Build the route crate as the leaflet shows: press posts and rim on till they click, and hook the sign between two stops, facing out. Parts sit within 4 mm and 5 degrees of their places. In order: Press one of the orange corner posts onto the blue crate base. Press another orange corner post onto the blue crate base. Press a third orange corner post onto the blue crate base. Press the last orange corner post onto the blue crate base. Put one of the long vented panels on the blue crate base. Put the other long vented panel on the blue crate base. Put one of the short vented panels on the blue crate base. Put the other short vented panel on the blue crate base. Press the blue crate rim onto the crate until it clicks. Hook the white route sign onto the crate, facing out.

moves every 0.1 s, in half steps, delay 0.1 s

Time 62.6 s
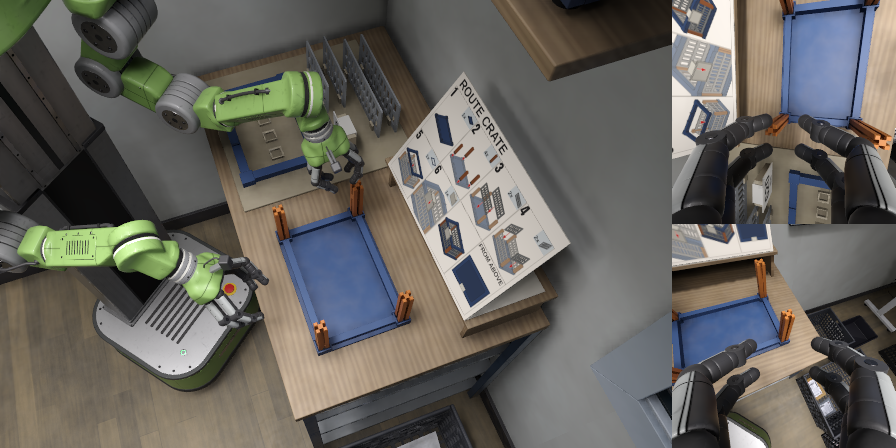C561 R458756347571570488492491401058t518464646i518537647m482537646r482463646e342737370 L502753418526596491408522467025t518521645i518481645m482481645r482519645e419729446

R500500500533518490500 L553496618487502506500
R496500501530512495500 L543502621483502505500m500497501
R494500502526508496500 L535506621482500503500i500499500
R492500500521502500500 L527512623482500501500m500499500
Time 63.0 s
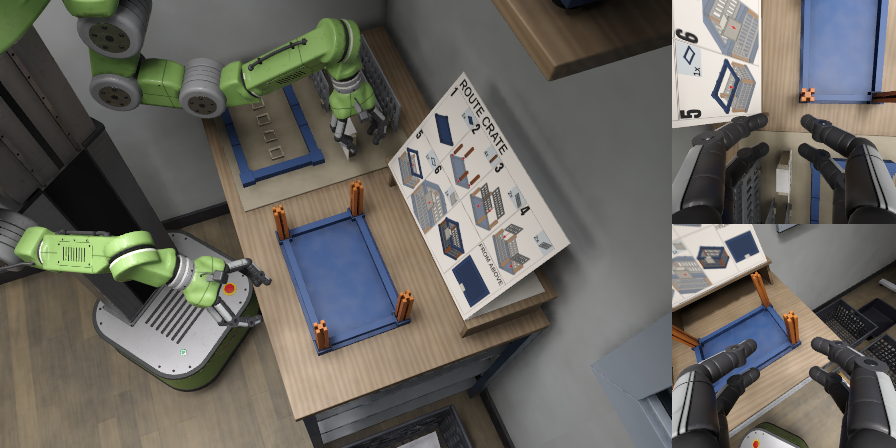C561 R458756348574567495481514403058t518464646i518537647m482537646r482463646e341737371 L513753443520596479406513468035t518525647i518475646m482475647r482525646e429725453

R488500502514496504500 L521514623484500501500
R484500503502492508500 L517518623484500501500e531496560
R482500503494488508500 L513524624484502501500e532498563
R480500504488484510500 L506530624485502500500e529496567
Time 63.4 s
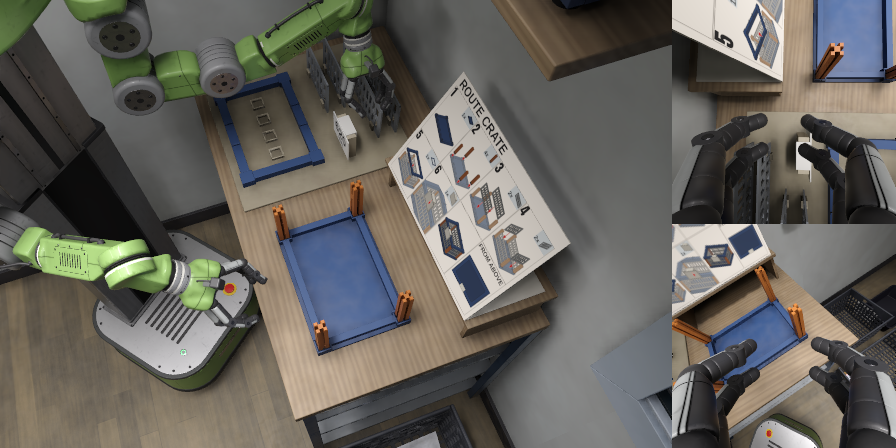C561 R456757348572570502483520404058t518464646i518537647m482537646r482463646e341736371 L518757470518592466406506467035t518525647i518474646m482475647r482525646e436723465

R478500505485484513500e502494499 L503532620485500498500e527498569
R478500503481484514500 L500536617484500496500
R478500503479486515500 L495538608486498496500
R482498503483488512500 L495528581492498494500
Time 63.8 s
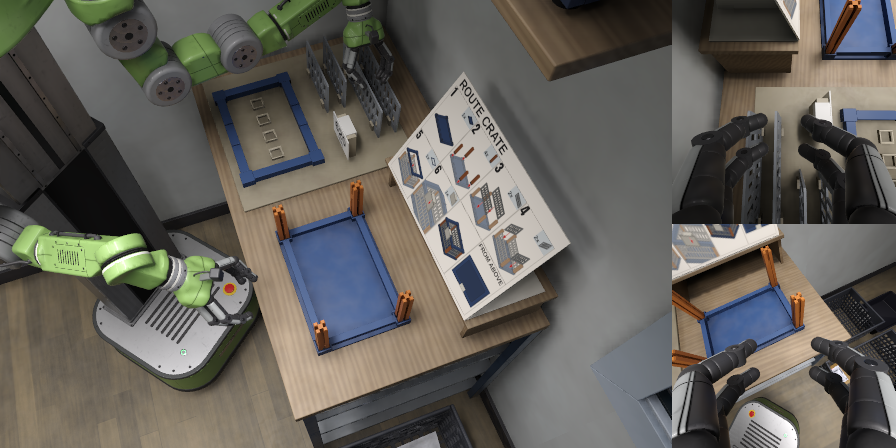C561 R452757349565576501494507400058t518464646i518537647m482537646r482463646e342735371 L519765496518587454406502467035t518525647i518474646m482475647r482525646e443722481

R485500500488494510500 L494518550496498495500
R491500499495498506500 L496508520499498498500
L497502503
hold
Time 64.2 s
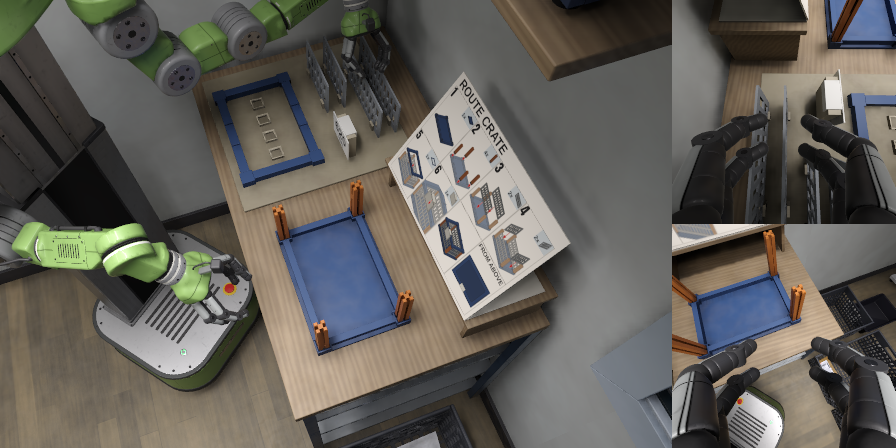C561 R449757350560580498498500400058t518464646i518537647m482537646r482463646e342734371 L518769506521584450406503466035t518525647i518474646m482475647r482525646e444721489

hold
hold
hold
hold
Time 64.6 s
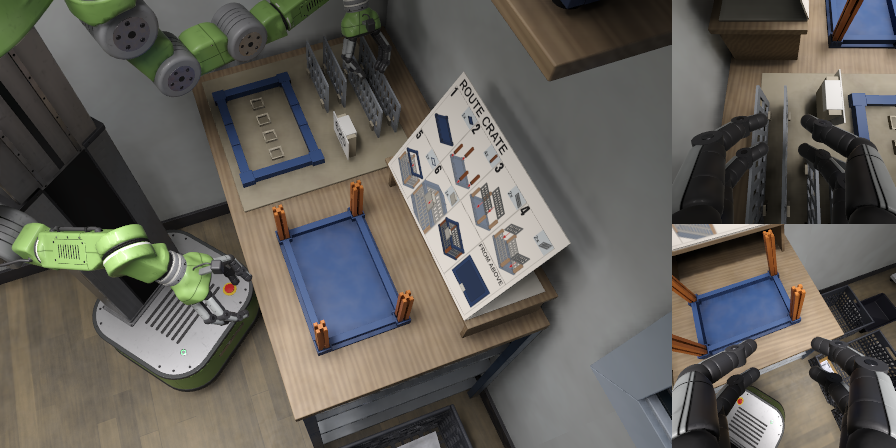C561 R449757350560580499498500400058t518464646i518537647m482537646r482463646e342734371 L518769506521585451406503466035t518525647i518474646m482475647r482525646e444721489

L497496497
hold
hold
hold
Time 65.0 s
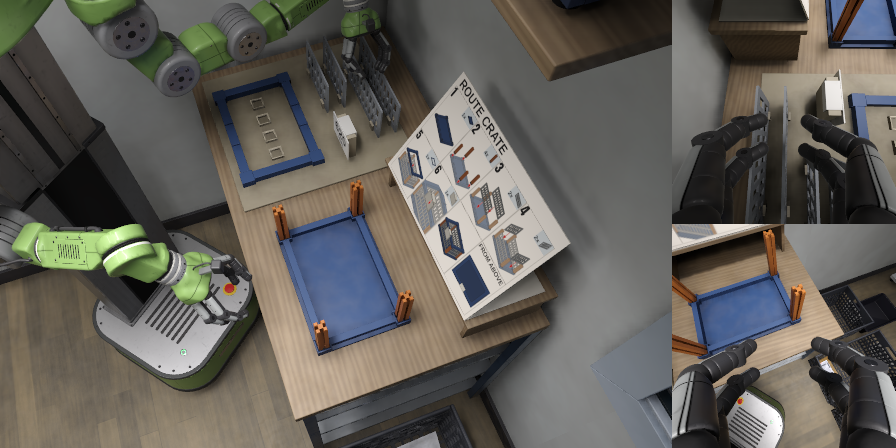C561 R449757350560580499498500400058t518464646i518537647m482537646r482463646e342734371 L518769505521585451406503466035t518525647i518474646m482475647r482525646e444721489

L496500499
R498508499 L496508499
R498520499e506538498 L498520499e501524502
R498528499e508550498 L498526499e502534501
R498522499e504532499 L498522499e501524502
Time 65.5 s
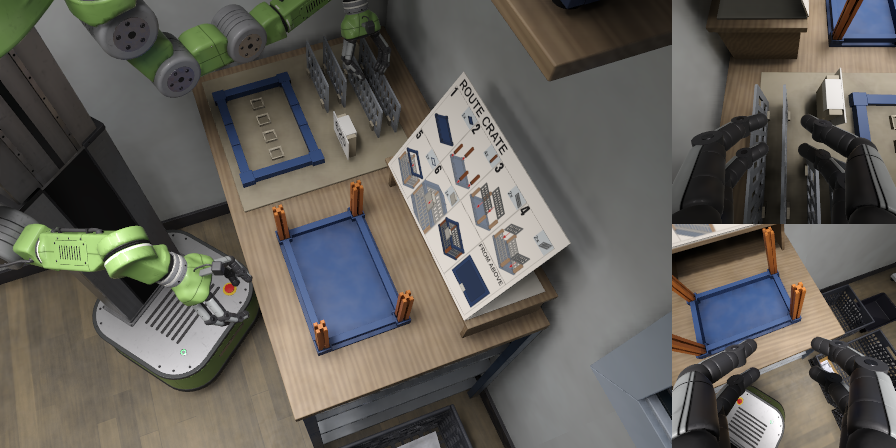C561 R449759349560580498498500400058t518464646i518537647m482537646r482463646e343737371 L518771505521585451406503466035t518525647i518474646m482475647r482525646e444724489

Re500508500 Le501506502
hold
R496500501
hold
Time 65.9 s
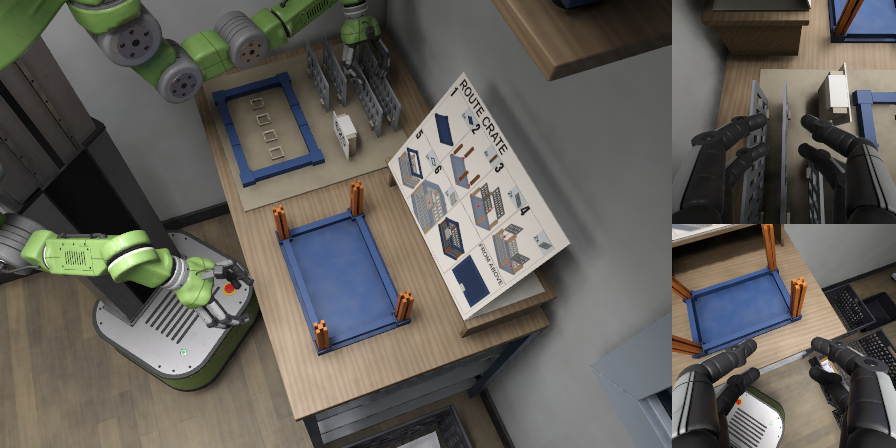C561 R449762349560580498498500400058t518464646i518537647m482537646r482463646e343741371 L518774505521585451406503466035t518525647i518474646m482475647r482525646e444727489

hold
L498516499t500496500i500503500m500504500r500497500
L498536499t500495500i500504500m500505500r500496500
L498546499t500495500i500504500m500505500r500495500
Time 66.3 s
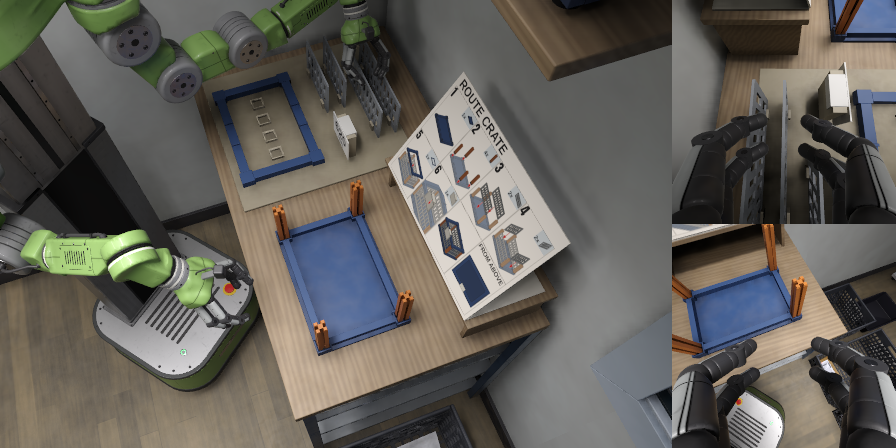C561 R449763350560580499498500400058t518464646i518537647m482537646r482463646e343741371 L518775505521585451406503466034t518524647i518475646m482475647r482524646e444727489

L498544499500500500500t500495500i500504500m500505500r500496500
L498534499t500495500i500504500m500505500r500496500
L498522499t500495500i500504500m500505500r500496500
L498512499t500495500i500504500m500505500r500496500
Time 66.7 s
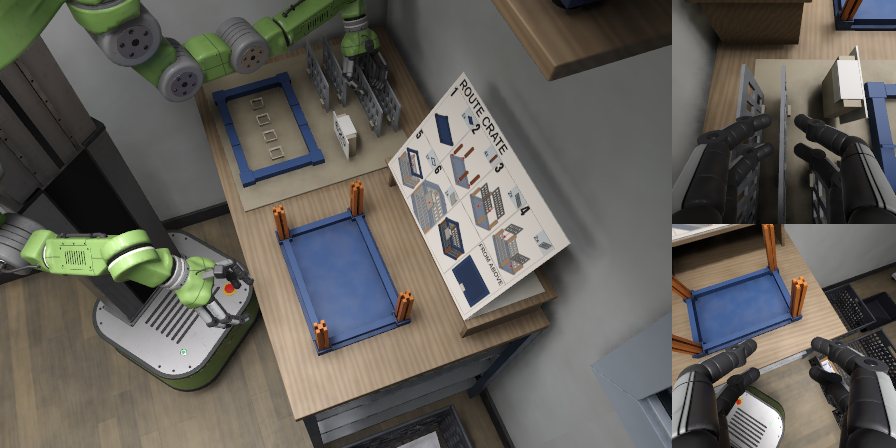C561 R449762350560580499498500400058t518464646i518537647m482537646r482463646e343741371 L518785505520585451406503466022t518517647i518480646m482481647r482519646e444731489

Lt500495500i500504500m500505500r500495500
Lt500495500i500504500m500505500r500495500
Lt500495500i500504500m500505500r500495500
Lt500495500i500504500m500505500r500495500
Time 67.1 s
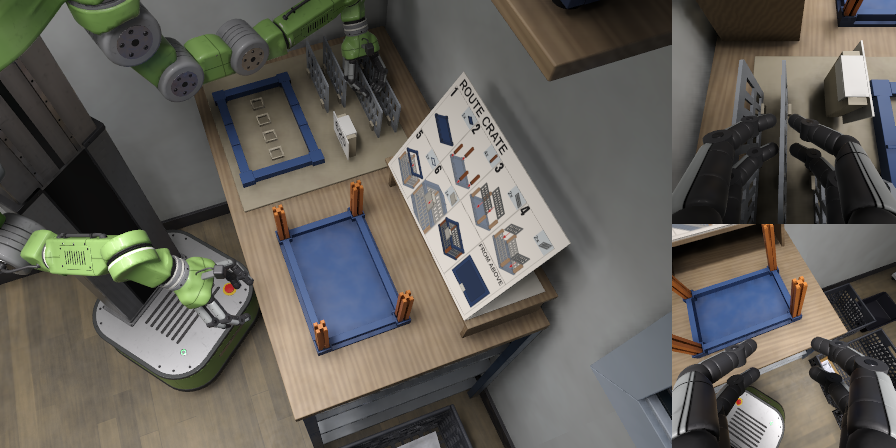C561 R449763350560580499498500400058t518464646i518537647m482537646r482463646e343741371 L518787505520585451406503466012t518512647i518484646m482487647r482515646e444732489

Lt500495500i500504500m500505500r500495500
Li500504500m500505500r500495500
Lt500500499i500504500m500500499r500495500
Lt500495498i500505498m500507497r500495498
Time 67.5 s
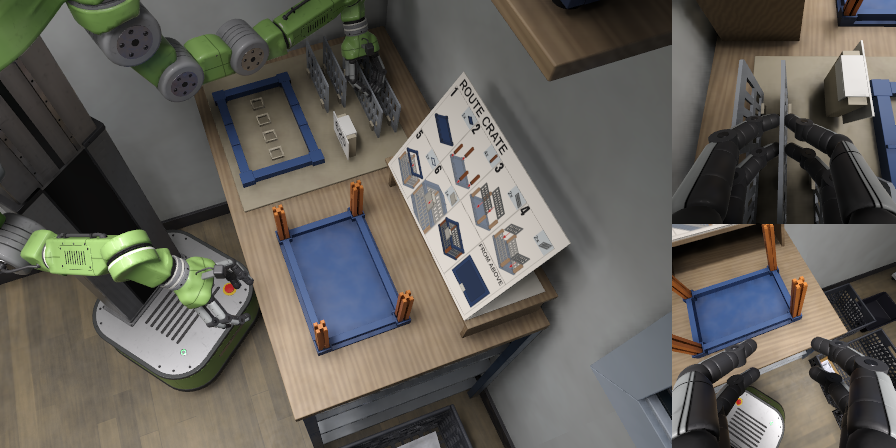C561 R449762350560580499498500400058t518464646i518537647m482537646r482463646e343741371 L518787505520585451406503466003t518507647i518488646m482490647r482509647e444732489

Lt500488494i500515493m500518491r500485492
Lt500481490i500525486m500528485r500475485
Lt500480488i500527484m500530482r500473483
Lr500474484
Lt500481489m500529483
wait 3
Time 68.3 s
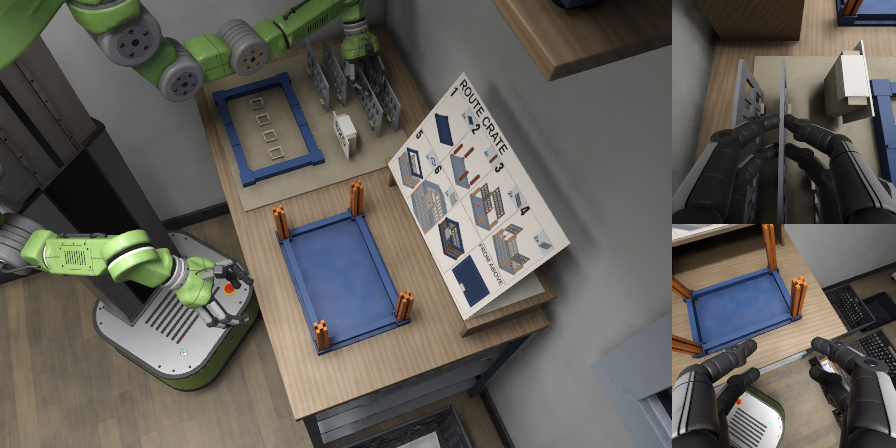C561 R449762350560580499498500400058t518464646i518537647m482537646r482463646e343741371 L518787505520585451406503466000t518505646i518490646m482492646r482506646e444732489

L496496499
hold
hold
hold
L498476501
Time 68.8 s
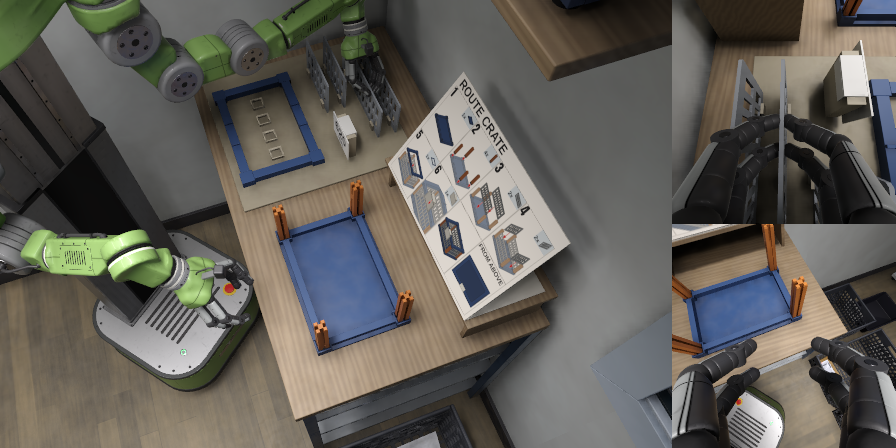C561 R449763350560580499498500400058t518464646i518537647m482537646r482463646e343741371 L518787505520585451406503466000t518505646i518490646m482492646r482506646e444732489

L498448499
L498410499
L496382499502500499500e504452505
L496368499501500498500
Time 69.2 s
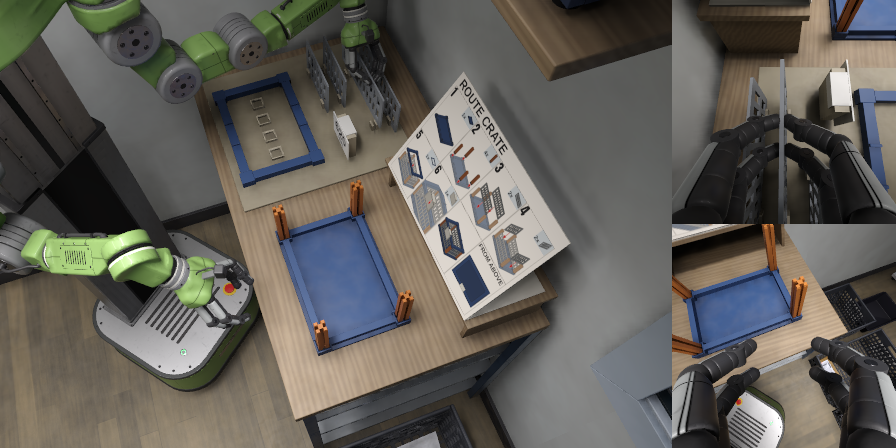C561 R450763350560580498498500400058t518464646i518537647m482537646r482463646e343741371 L518776505521585451406503466000t518505646i518490646m482492646r482507646e444728488

L495370491501502498500
L487394458501502498500
L479426419501502498500
L474462387501502496500
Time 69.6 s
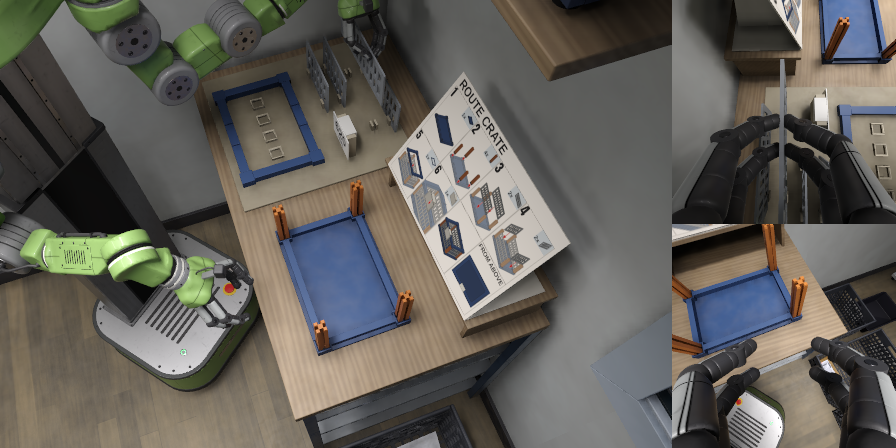C561 R449762350560580498498500400058t518464646i518537647m482537646r482463646e343740371 L517750502523585453406507466000t518505646i518490646m482492646r482507646e443715486

L475486372
L480498366497502497500
L488498366
L495500366
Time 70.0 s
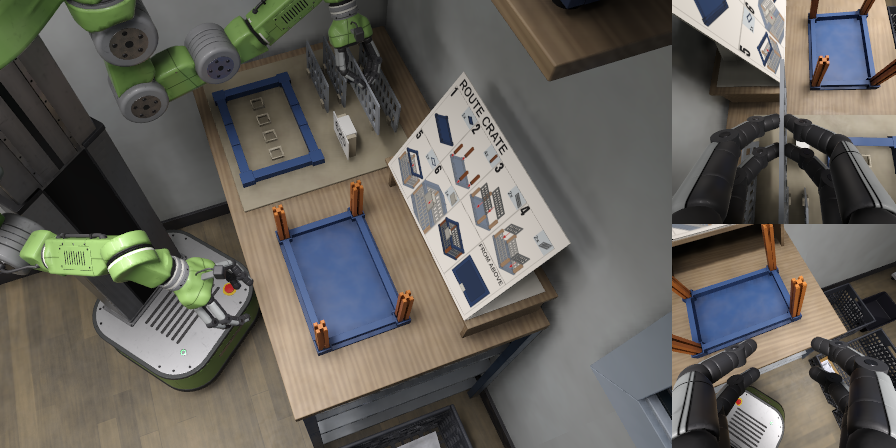C561 R449763349560580498498500400058t518464646i518537647m482537646r482463646e343740371 L513746472526585453406510467000t518505646i518490646m482492646r482507646e432719471

L501500366496502501500
L509500365494502502500
L515498366495500504500
L518498367495500504500
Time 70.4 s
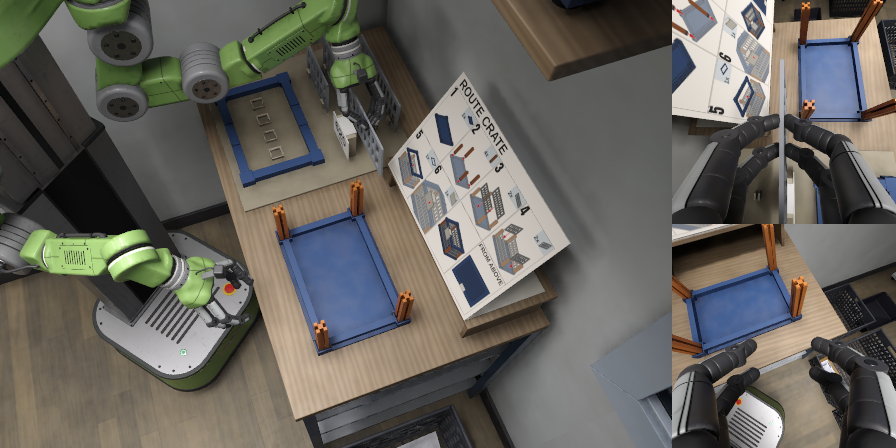C561 R449762350560580498498500400058t518464646i518537647m482537646r482463646e343740371 L514746443525584452406509467000t518505646i518490646m482492646r482507646e428722461

L518498367495500504500
L518498367497500503500
L518498367499502502500
L520498366
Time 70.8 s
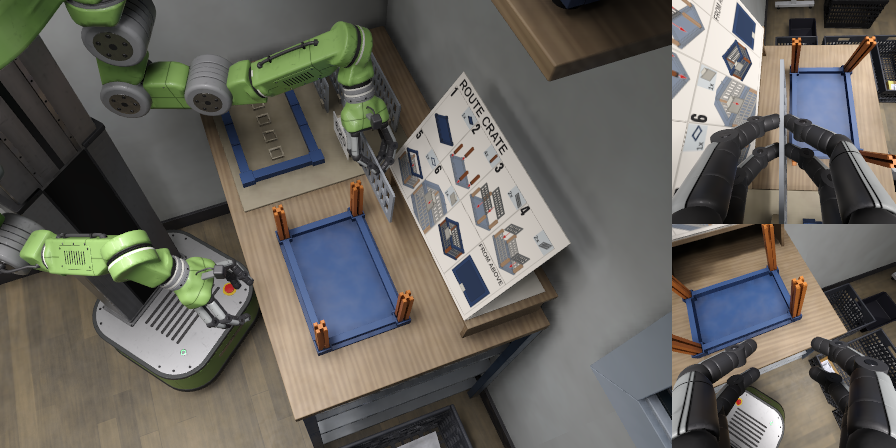C561 R449763350560580498498500400058t518464646i518537647m482537646r482463646e343740371 L519746414522584450406505467000t518505646i518490646m482492646r482507646e433722452

L518498369
L518500380t500482490
L515506397
L508512431
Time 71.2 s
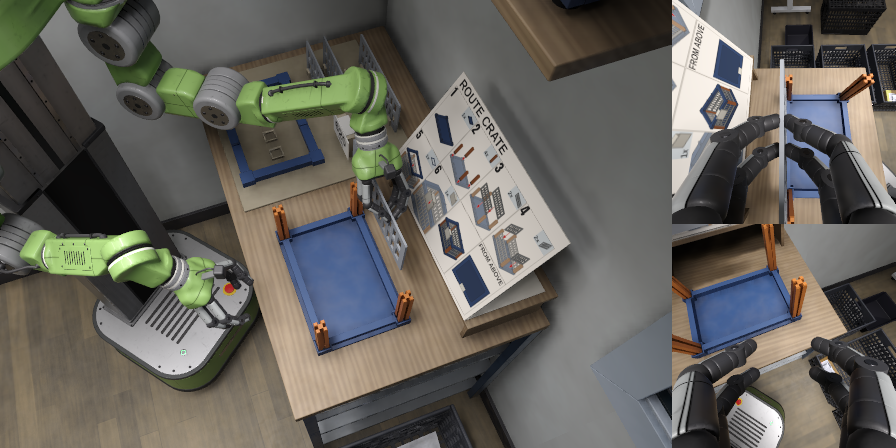C561 R449763349560580498498500400058t518464646i518537647m482537646r482463646e343740371 L523746387521584450405504468000t518505646i518490646m482492646r482507646e440720442

L502516466
L498512488
hold
hold
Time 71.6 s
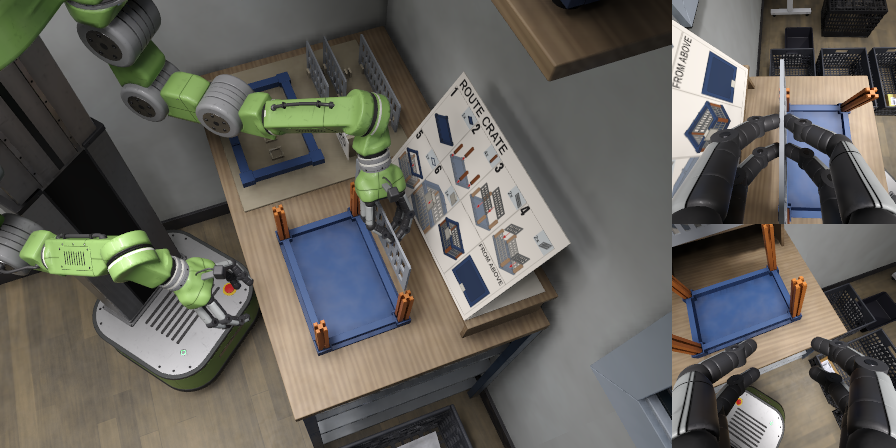C561 R449763349560580499498500400058t518464646i518537647m482537646r482463646e343740371 L524749380521584450406504467000t519505646i518490646m482492646r482507646e442721437

Le519540492
L500498500
hold
hold
L499498498499502498500
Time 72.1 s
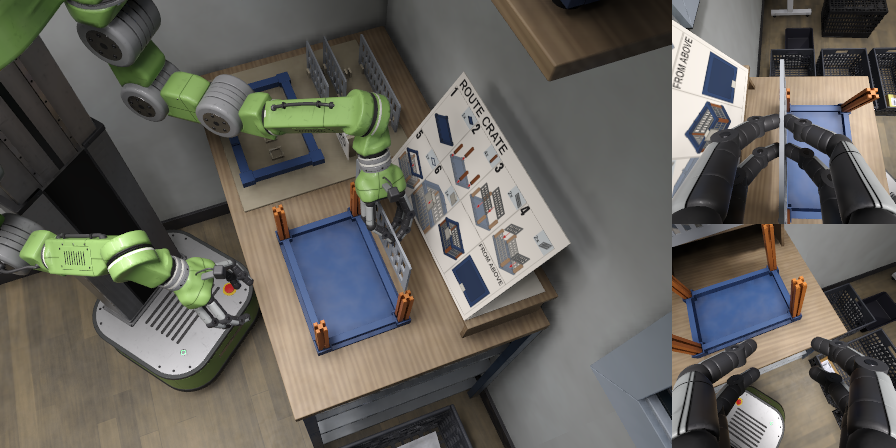C561 R449763349560580499498500400058t518464646i518537647m482537646r482463646e343740371 L524749380521584450406504467000t519505646i518490646m482492646r482507646e442721437

L501500498501502496500
hold
L498504501
L496508501
